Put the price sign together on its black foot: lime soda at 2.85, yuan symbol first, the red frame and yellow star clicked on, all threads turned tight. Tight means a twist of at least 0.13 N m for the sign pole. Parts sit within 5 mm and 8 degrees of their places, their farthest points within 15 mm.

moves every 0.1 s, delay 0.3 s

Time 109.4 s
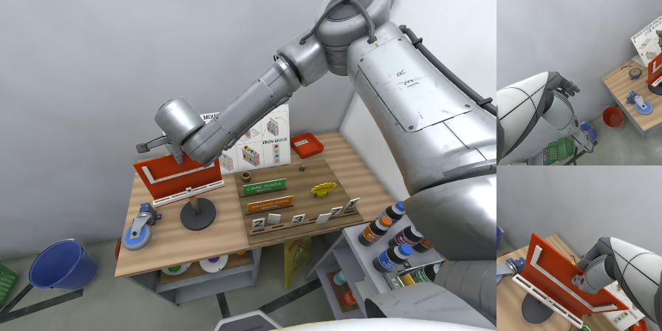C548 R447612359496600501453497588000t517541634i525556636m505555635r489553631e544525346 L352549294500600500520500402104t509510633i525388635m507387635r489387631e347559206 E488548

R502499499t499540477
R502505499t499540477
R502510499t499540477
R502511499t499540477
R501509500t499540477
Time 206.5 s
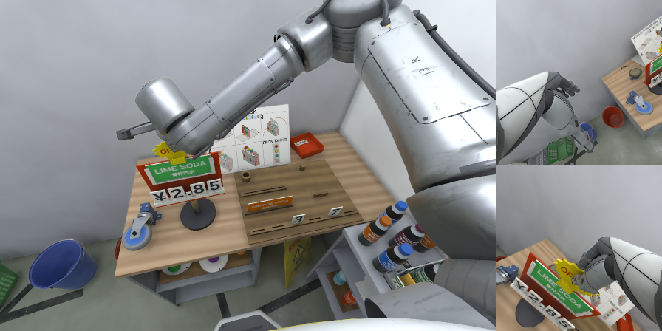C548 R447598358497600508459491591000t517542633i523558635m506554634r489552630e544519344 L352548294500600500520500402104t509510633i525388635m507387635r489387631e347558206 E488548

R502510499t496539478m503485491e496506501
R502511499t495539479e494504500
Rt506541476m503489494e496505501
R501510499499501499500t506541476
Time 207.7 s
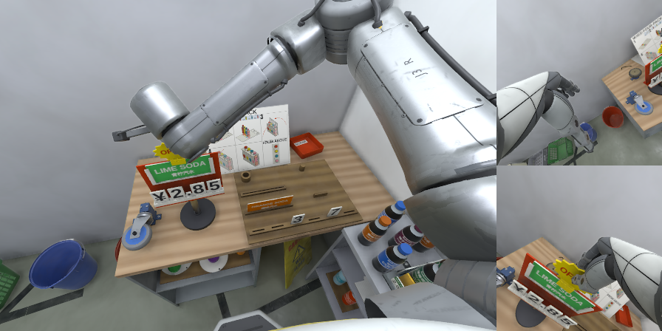C548 R447599358497600508468491594000t517543633i524557635m508556635r488554631e540519344 L352549295500600500520500402104t509510633i525388635m507387635r489387631e346558207 E488548

Rt506541477
Rt506541476
R502504499t505541476m503486492
Rt505541476
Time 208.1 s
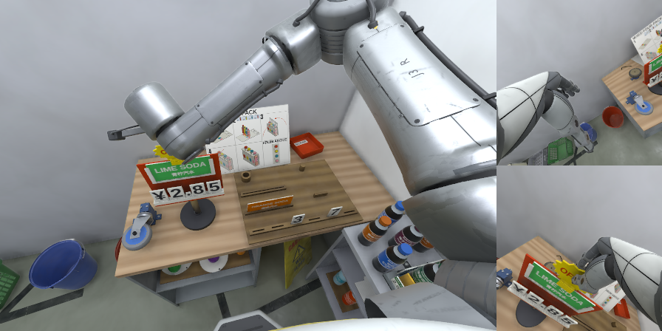C548 R447599358498600508473491596000t517543633i524557635m503555635r488554631e539519344 L352549294500600500520500402104t509510633i525388635m507387635r489387631e347558207 E488548

Rt505541476
R501502499t505541476
R501500499t505541476
R502498499t505541476
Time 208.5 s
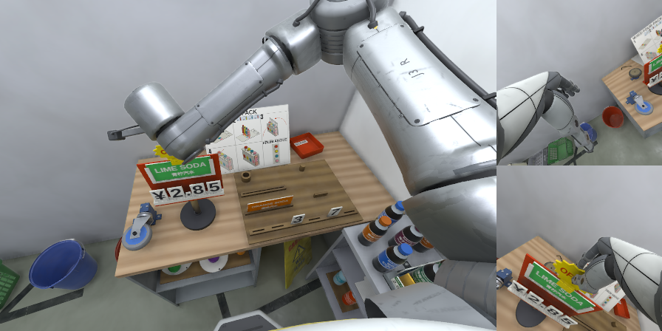C548 R447599358498600508473491596000t517543633i524557635m503555635r488554631e539519344 L352549294500600500520500402104t509510633i525388635m507387635r489387631e347558207 E488548

R502496498t505541477
Rt504541477
Rt504541476
Rt504541476m502485491
Rt504541476
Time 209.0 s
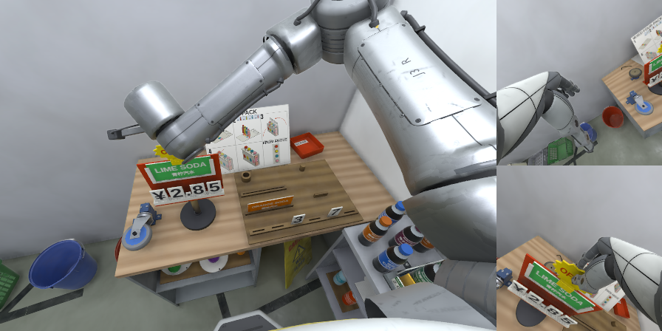C548 R448599358498600508473492596000t517543633i524557635m503555635r488554631e539519343 L352549294500600500520500402104t509510633i525388635m507387635r489387631e347558206 E488548

Rt502534483i497482491m502487493r501494497
R501498499t501514495i499493497m498495497r500498499
R501499498t500500499i499500500m495500500r500501500
Rt500500499i496501500m494501500
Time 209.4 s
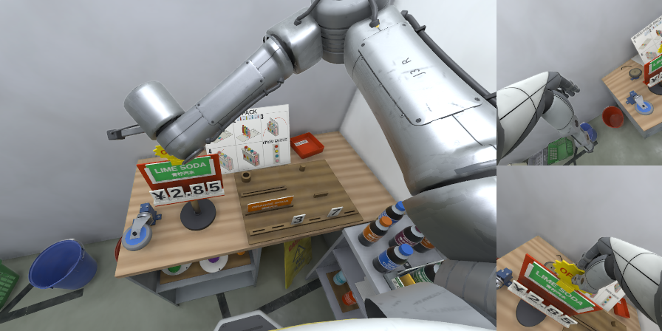C548 R448599358498600508473492596000t517543633i524557635m507556635r488554631e539519343 L352549294500600500520500402104t509510633i525388635m507387635r489387631e347558206 E488548

Ri499501500m497501500r500501500
Rt500500499i499501500r500501500
R502499499t500498500i499502500m499502500r500503500
R502492499t499494500i499507499m499508499r500509500
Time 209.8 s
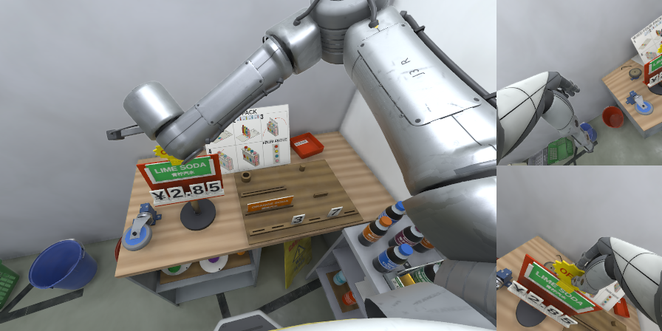C548 R447599358498600508474492596001t517540633i525559635m504557636r488556631e539519343 L352549294500600500520500402104t509510633i525388635m507387635r489387631e347559206 E488548

R501483499t498491501i500512500m501512500r500514500
R501478499t498490501i501513500m501512500r500516500e500485495
R502476498t498490501i501512501m502512500r501510500e500483494
R502475496t498491501i501509501m502510500r500510500e501484494
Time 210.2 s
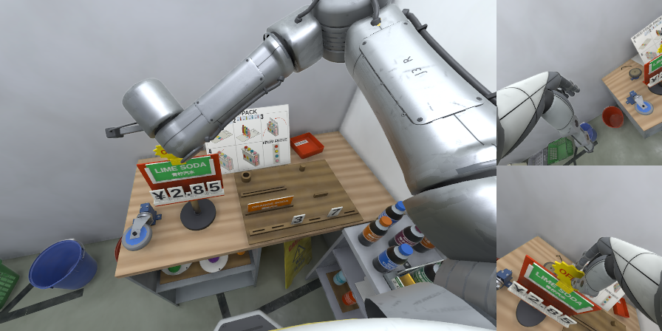C548 R448597358498600508474492596009t516537633i523563634m502562635r488561631e539518343 L352549294500600500520500402104t509510633i525388635m507387635r489387631e347558206 E488548

R503475493t499494500i500505500r500507500
R505477486i500502500m502503500r500505500
R506479479
R506483479m501500500
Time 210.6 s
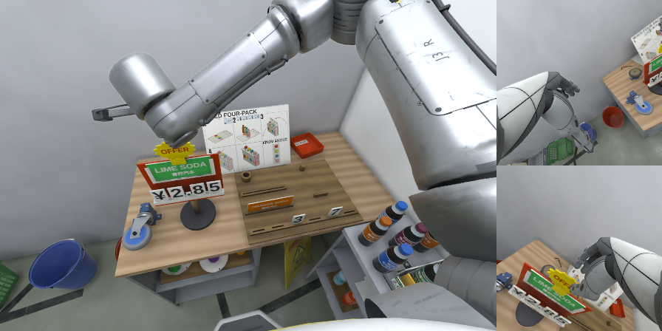C548 R448586357498600508474492596036t514525634i525578636m505577635r489576631e541511341 L352549294500600500520500402104t509510633i525388635m507387635r489387631e347558206 E488548

R505488483
R503493490
hold
hold
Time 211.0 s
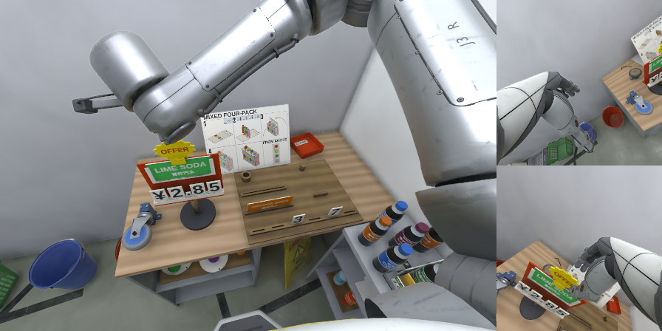C548 R449578349498600508474491596039t514523634i524579635m506578635r489579631e542505339 L352548294500600500520500402104t509510633i525388635m507387635r489387631e347558206 E488548

hold
hold
hold
hold
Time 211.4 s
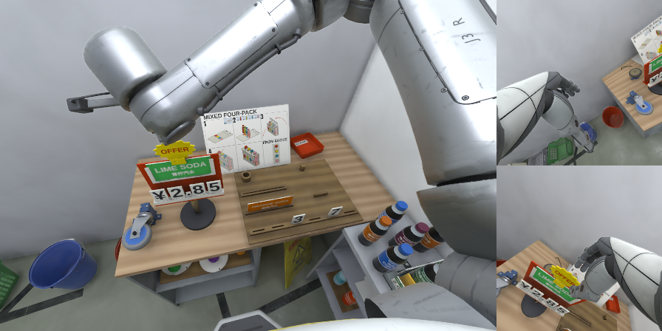C548 R449578348498600508474492596039t514523634i524579635m507579635r489579631e542504338 L352549294500600500520500402104t509510633i525388635m507387635r489387631e347558206 E488548

hold
hold
hold
hold
hold
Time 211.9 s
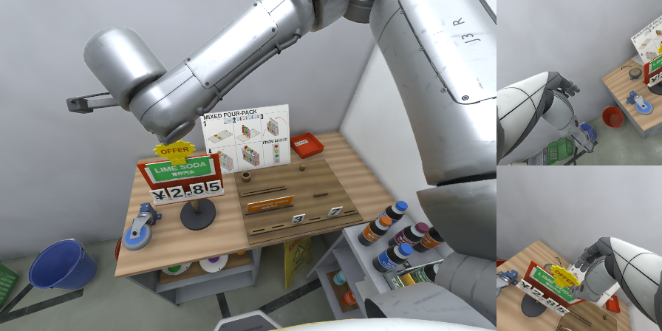C548 R449578348498600508474492596039t514523634i524579635m507579635r489579631e542504338 L352548294500600500520500402104t509510633i525388635m507387635r489387631e347558206 E488548

hold
hold
hold
hold
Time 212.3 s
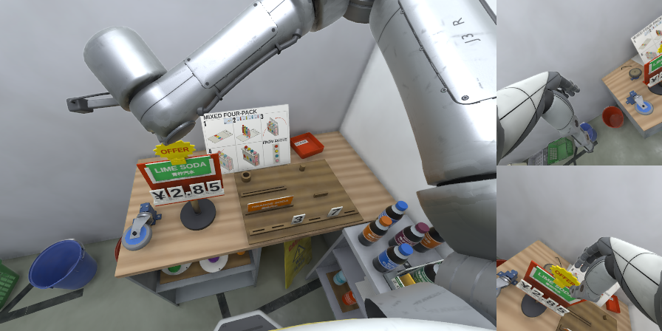C548 R449578348498600508474492596039t514523634i524579635m507579635r489579631e542504338 L352548294500600500520500402104t509510633i525388635m507387635r489387631e347558206 E488548

hold
hold
hold
hold
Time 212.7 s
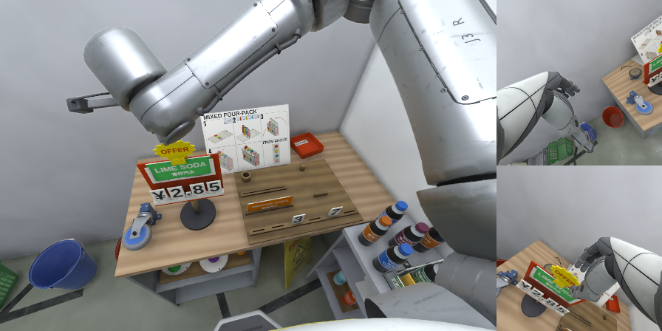C548 R449578348498600508474492596039t514523634i524579635m507579635r489579631e542504338 L352548294500600500520500402104t509510633i525388635m507387635r489387631e347558206 E488548

done
